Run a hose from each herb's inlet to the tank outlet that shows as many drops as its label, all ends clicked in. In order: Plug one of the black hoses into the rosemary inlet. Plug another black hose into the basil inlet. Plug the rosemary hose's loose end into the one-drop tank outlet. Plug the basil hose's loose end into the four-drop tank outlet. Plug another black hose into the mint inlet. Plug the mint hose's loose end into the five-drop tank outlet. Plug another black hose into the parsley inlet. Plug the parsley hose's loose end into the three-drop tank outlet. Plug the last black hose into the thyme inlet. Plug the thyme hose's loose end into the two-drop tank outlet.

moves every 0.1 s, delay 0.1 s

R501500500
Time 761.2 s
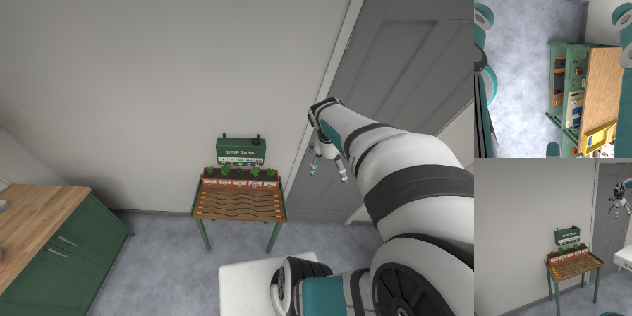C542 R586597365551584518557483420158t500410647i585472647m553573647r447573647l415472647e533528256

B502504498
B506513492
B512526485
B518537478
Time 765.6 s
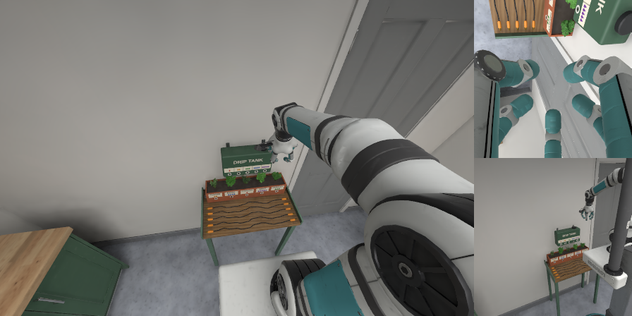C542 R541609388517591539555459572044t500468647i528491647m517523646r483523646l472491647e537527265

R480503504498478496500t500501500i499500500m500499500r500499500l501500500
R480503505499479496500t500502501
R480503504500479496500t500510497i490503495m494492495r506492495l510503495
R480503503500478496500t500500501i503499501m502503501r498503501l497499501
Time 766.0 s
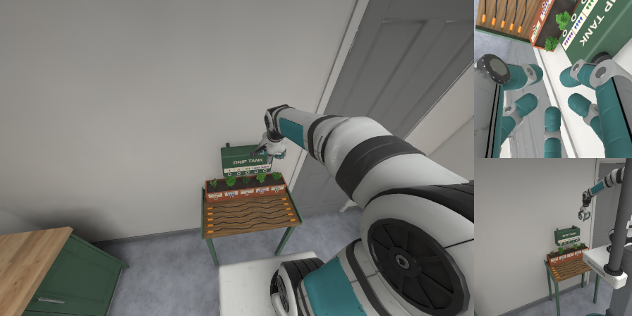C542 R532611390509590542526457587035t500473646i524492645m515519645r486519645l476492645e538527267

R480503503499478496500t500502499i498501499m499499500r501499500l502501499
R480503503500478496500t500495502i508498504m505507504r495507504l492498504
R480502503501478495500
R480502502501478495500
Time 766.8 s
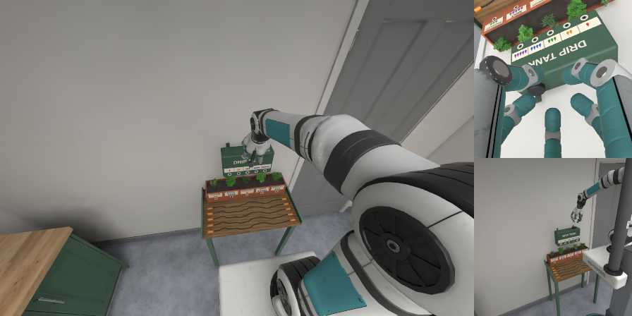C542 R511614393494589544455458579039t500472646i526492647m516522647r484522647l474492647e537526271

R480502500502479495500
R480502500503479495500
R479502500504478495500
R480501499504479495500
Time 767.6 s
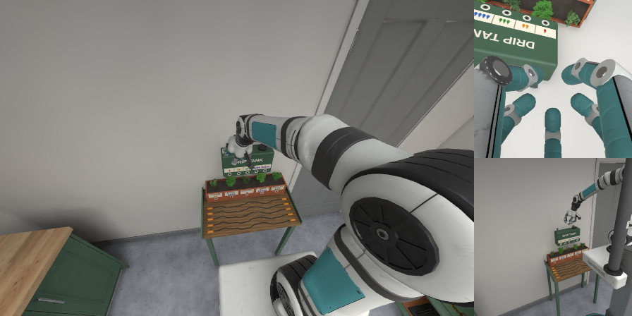C542 R491615393480587545411465529039t500472646i526492647m516522647r484522647l474492647e536526275

R480502498505479495500
R480502497505479495500
R481501497506480495500
R485500497505484496500
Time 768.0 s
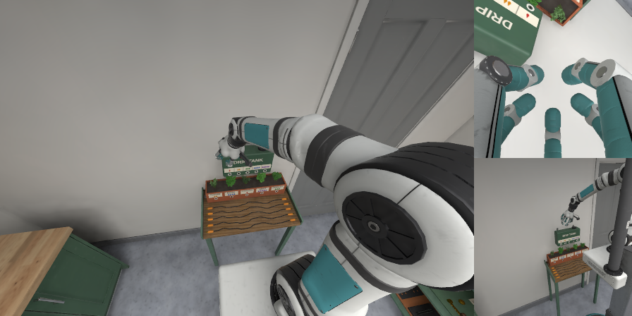C542 R482616393474585545404470500039t500472646i526492647m516522647r484522647l474492647e535527276

R490500497504489497500
R496499498502494498500
hold
hold
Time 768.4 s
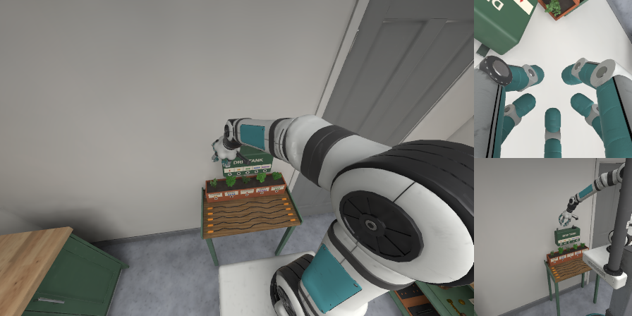C542 R479616392472585545404474489039t500472646i526492647m516522647r484522647l474492647e535527277

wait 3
R502499499
R503499498
hold
hold
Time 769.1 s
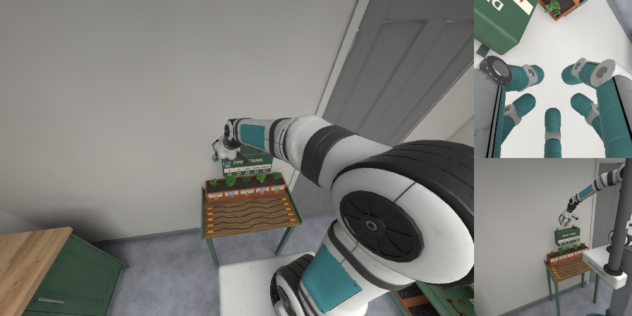C542 R479617392472585545404474489039t500472646i526492647m516522647r484522647l474492647e535527277

hold
hold
R502502499e500503500
R502506499e500507500
R502509500e500511500
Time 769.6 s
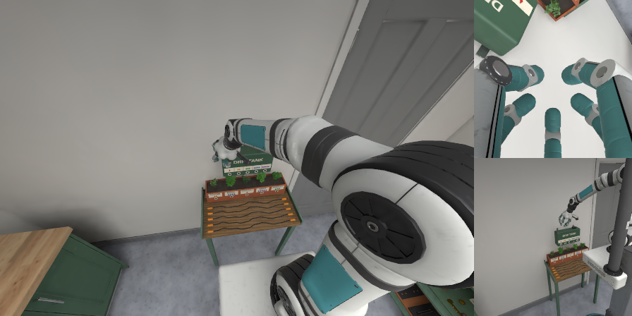C542 R479617392472585545404474489039t500472646i526492647m516522647r484522647l474492647e535527277

R501512500e500514500
R501516499e500517500
R502519499e500519500
R502521499e500520500
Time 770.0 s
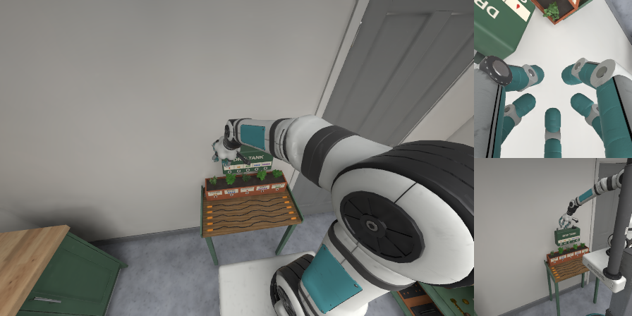C542 R479617392472585545404474489039t500472646i526492647m516522647r484522647l474492647e535527277

R502524499e499520501
R502523499e499520501
R502519500e500520500
R501519499e500520500
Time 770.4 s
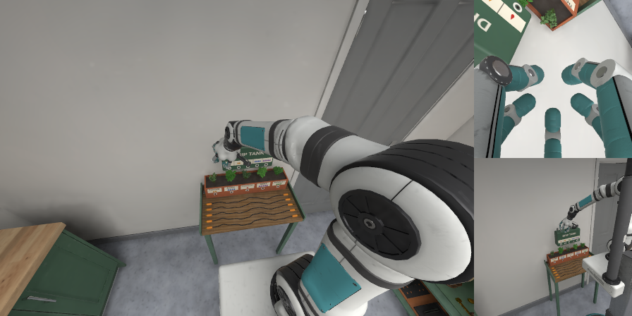C542 R479618392472585545404474489039t500472646i526492647m516522647r484522647l474492647e535527277

R501519499e500520500
R502518499e500520500
R502518499e500520500
R502519499e500520500
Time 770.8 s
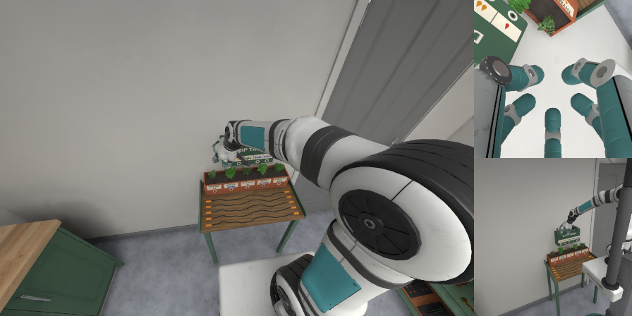C542 R479618392472585545404474489039t500472646i526492647m516522647r484522647l474492647e535527277

R502519500e500520500
R501520500e500520500
R501519499e500520500
R502518499e500520499
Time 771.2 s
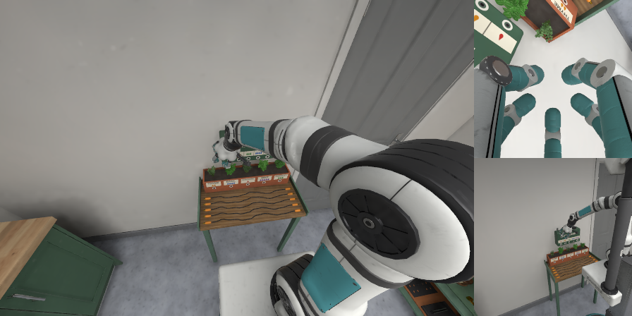C542 R479618392472585545404474489039t500472646i526492647m516522647r484522647l474492647e535527277

R502519499e500520500
R501520499e500520500
R501519499e500520500
R502518499e500520500
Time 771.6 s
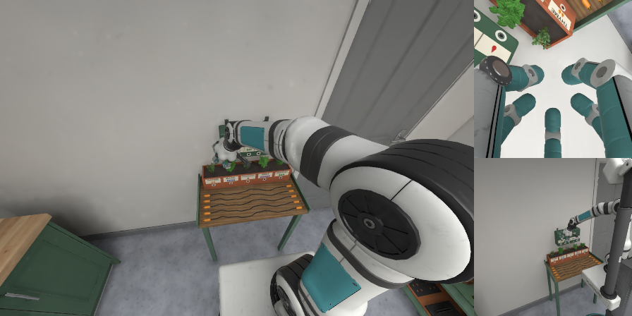C542 R479618392472585545404474489039t500472646i526492647m516522647r484522647l474492647e535527277

R502518500e500520500
R502519500e500520500
R501519499e500520500
R501518499e500520499
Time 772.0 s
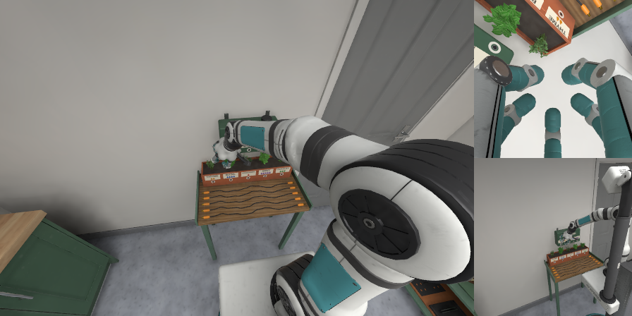C542 R479618392472585545404474489039t500472646i526492647m516522647r484522647l474492647e535527277

R502519499e500520500
R502519499e500520500
R501519500e500520500
R501519500e500520500
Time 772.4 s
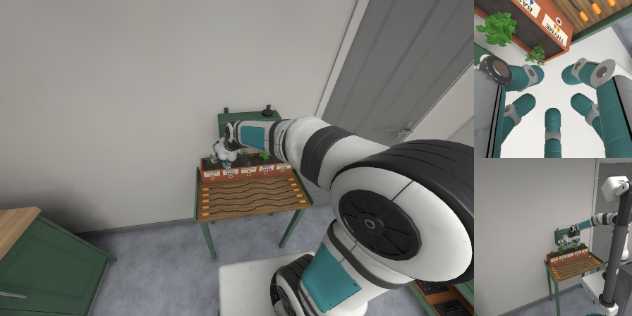C542 R479618392472585545404474489039t500472646i526492647m516522647r484522647l474492647e535527277

R501520499e500520500
R502519499e500520500
R502518499e500520499
R502518499e500520500
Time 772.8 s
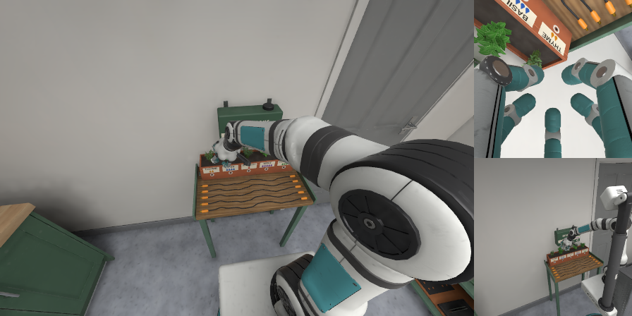C542 R479618392472585545404474489039t500472646i526492647m516522647r484522647l474492647e535527277

R501519499e500520500
R501520500e500520500
R501519500e500520500
R501519500e500520500
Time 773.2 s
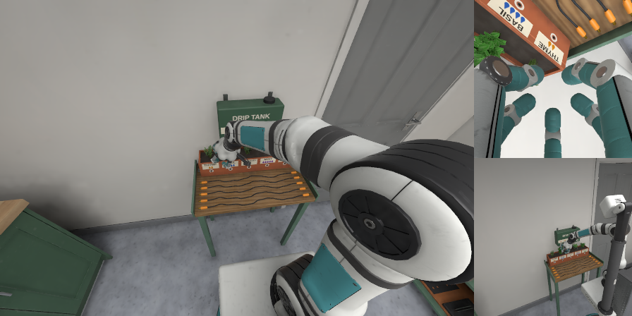C542 R479618392472585545404474489039t500472646i526492647m516522647r484522647l474492647e535527277

R502518499e500520499
R502516499e501520499
R501513499e501520498
R501509499e501515499
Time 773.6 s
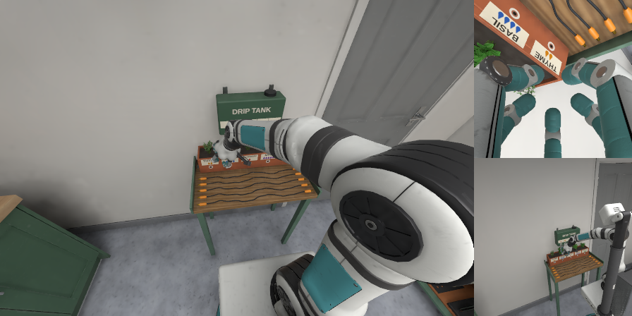C542 R479616392472585545404474489039t500472646i526492647m516522647r484522647l474492647e535526277

R501506500e500508500
hold
hold
hold
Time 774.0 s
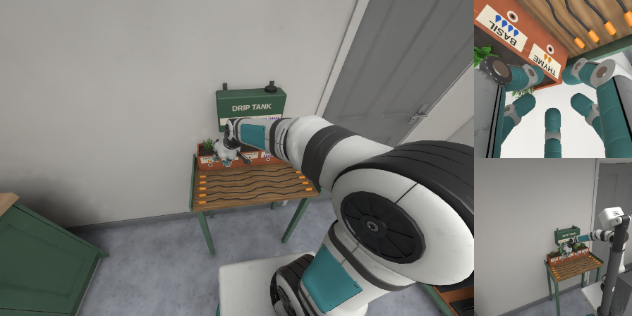C542 R479616392472585545404474489039t500472646i526492647m516522647r484522647l474492647e535527277

hold
R498506500500496499500
R494512501501492498500
R489518502501488497500
R486523503501485496500
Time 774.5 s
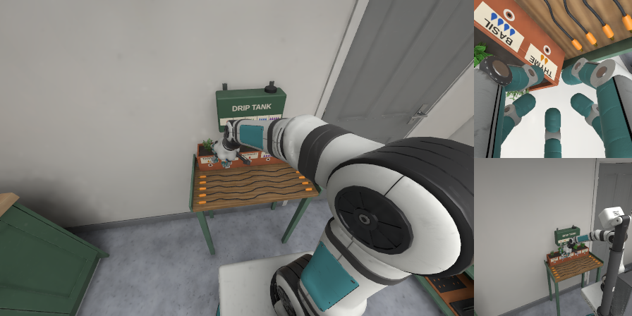C542 R477620392470585543405476481039t500472646i526492647m516522647r484522647l474492647e533527281

R484526504502485495500
R484526504502485494500
R485525503502484494500
R485525503502484494500
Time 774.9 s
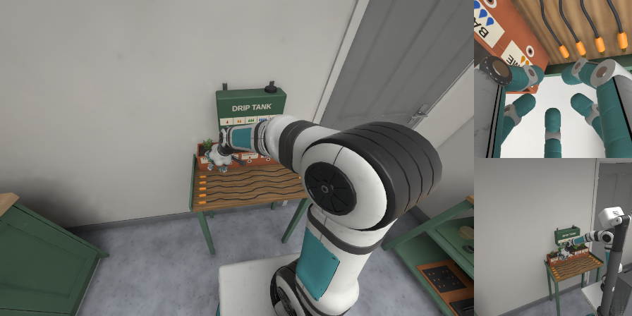C542 R469632394468587537410485459039t500472646i526492647m516522647r484522647l474492647e528529291

R486524503499485493500
R486522504496487492500
R487520504494488491500
R488518504493488491500
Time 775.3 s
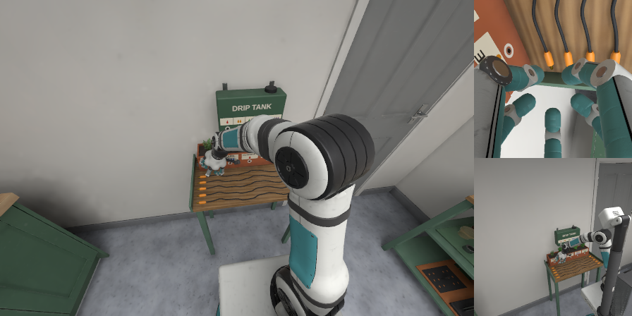C542 R463643396471592527420493440039t500472646i526492647m516522647r484522647l474492647e521533303

R488518504493488491500
R488518503493488491500
R488518503492489491500
R489518504492489491500
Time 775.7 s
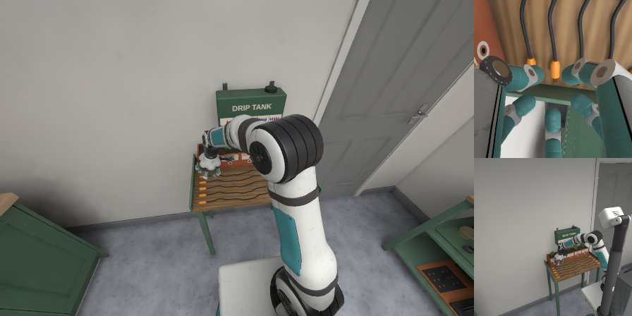C542 R457651397482598512432496427039t500472646i526492647m516522647r484522647l474492647e512541315

R489519504492488492500
R489518504492489492500
R491515503494491493500
R494510502496493496500
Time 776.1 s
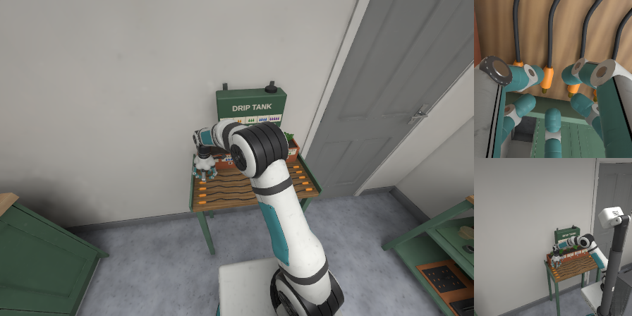C542 R452660399494600497445494417039t500472646i526492647m516522647r484522647l474492647e504552325

R498504500498496498500
hold
hold
R501499500
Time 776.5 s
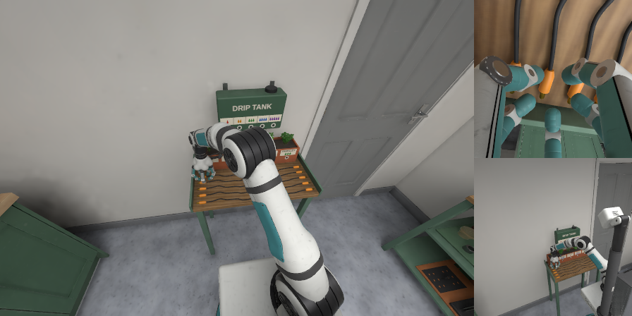C542 R451662399497600494449493414039t500472646i526492647m516522647r484522647l474492647e503554326

R502499500499500500500
R505500500497500497500
R508502499494499493500
R511504498491498491500
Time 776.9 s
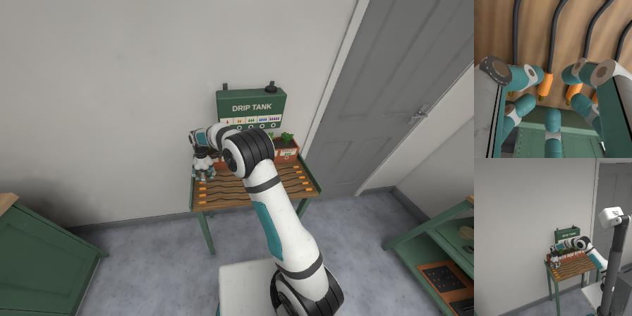C542 R453663399502599489449492414039t500472646i526492647m516522647r484522647l474492647e501556328

R512504498491498491500
R508507499495499494500
R503510499
R501511499
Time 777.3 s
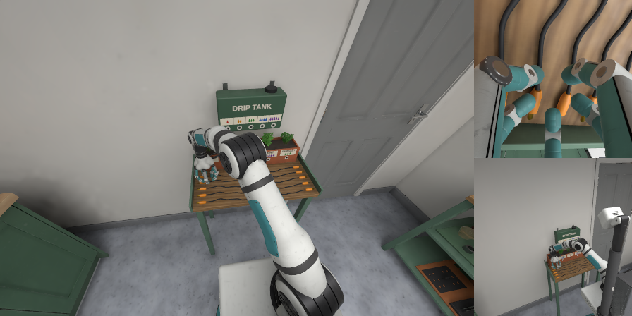C542 R456666398512597480450489414039t500472646i526492647m516522647r484522647l474492647e499562332

R501511499
R501510499
R501507500500501500500
R500503504500508501500
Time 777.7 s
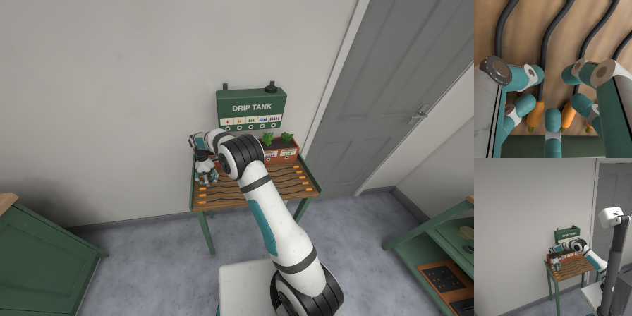C542 R456671399512597480449489415039t500472646i526492647m516522647r484522647l474492647e498564334

R499499508500514501500
R500495505503510503500
R499493500507504505500l500499500
R493495498509502507500
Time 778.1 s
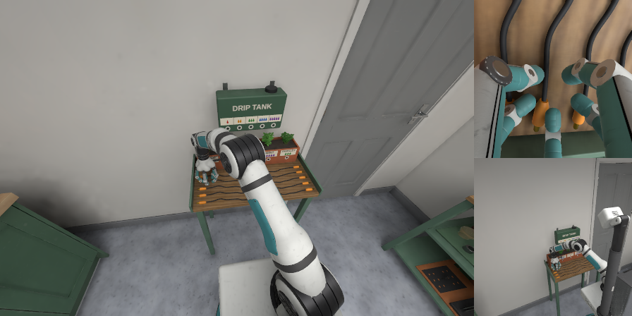C542 R455670401505599484438490422039t500472646i526492647m516522647r484522647l474492647e500562333

R488500497509501508500
R491504498507500505500
R497506499504500503500
R501506499
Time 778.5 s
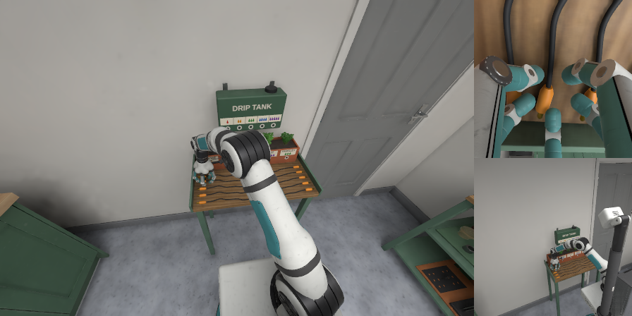C542 R451672401496600494438493422040t500472646i526492647m516522647r484522647l474491647e501558330

R503504499t500501500i497500500m499499500r501499500l502501500
R502502499t500505500i494501500m497496500r503496500l505502500
R501502499i494502500
R501503498t500505500i494502500m497496500r503495500l500499500
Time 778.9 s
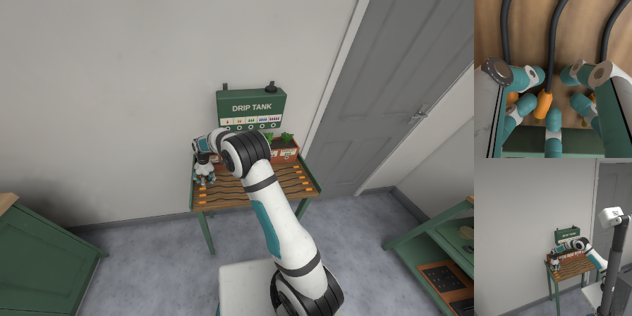C542 R451673401496600495438493422034t500475646i522492647m515520647r486521647l477492647e501558330

Rt500505500i494502499m497496499r503495499l499500499
R501504497i494502500m497496500r503494500
R501505497t500504501i494502500m497496500r503494500l499500500
R501505497t500504500i495502500m497496500r503494499
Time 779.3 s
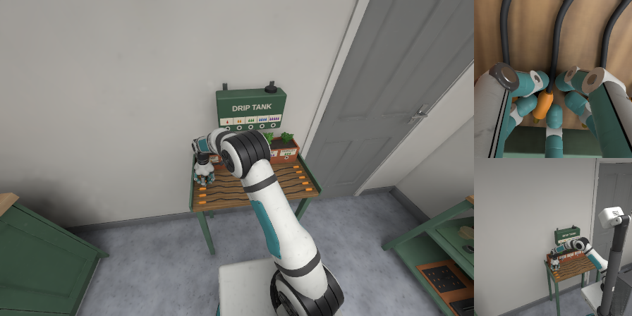C542 R451673401496600495438494422024t500480646i516495647m512516647r489518648l476492646e501558330

Rt500504501i494502500m497496500r503493499
Rt500505500i494502500m497496500r504492499
Rt500505500i494502499m497496500
Rt500506500i493502499m497496500r504492499
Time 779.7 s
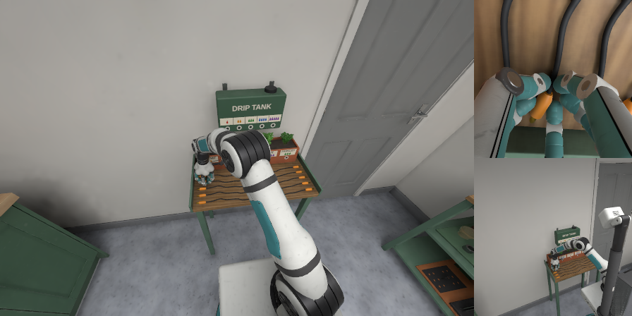C542 R451673401496600495438494422016t500483648i513496648m508511647r492515649l475491647e501558330

Rt500507499i497501499m496496500r504491498
Rt500504499m496495500r505490499
Rt500502498i498500498m496494501r506488499
Rm495493501r505490499
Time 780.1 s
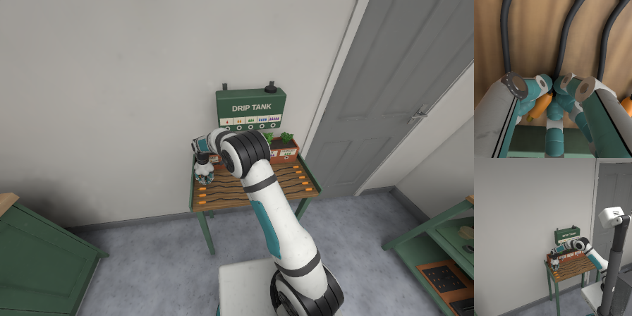C542 R451672401496600495438494422010t500484649i513497649m507508649r495511651l475490647e501558330

Rm494492499r501495496
R503505498m492493497
R502501498t500506497i493502496m493495495r504491495l504504498
R502496498t500509496i488504494m491491493r508485494l509506496
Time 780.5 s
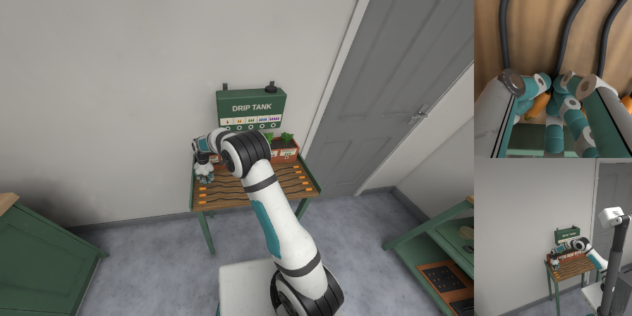C542 R451672400496600494438493422007t500483648i513496648m505505650r495510651l474489647e501558330

R502492499t500510495i487504493m491489492r510483493l511506495
R502488499t500509496i488504494m492492494r509484492l509505496
R501487499t500507497i490503495m494494496r507486493l506504498
R501491499
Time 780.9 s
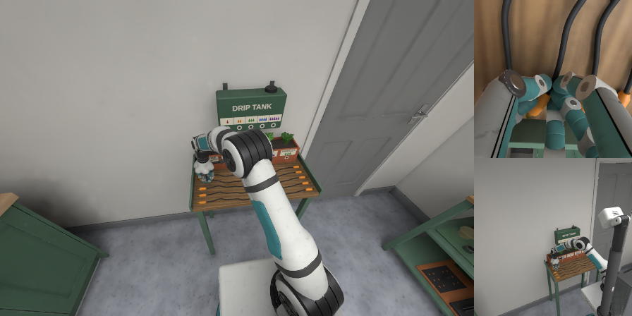C542 R452668400496600494438493422005t500484648i513496648m504502649r496509651l479489646e502556328

hold
Rt500508496
Rm493494496l504505498
hold
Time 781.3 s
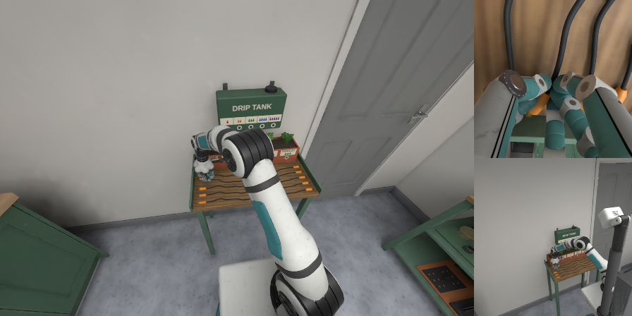C542 R452668400496600494438493422005t500484648i513496648m504502649r496509651l479489646e502556328

hold
R505491499501504500500
R511482500501508500500
R518474501502512501500
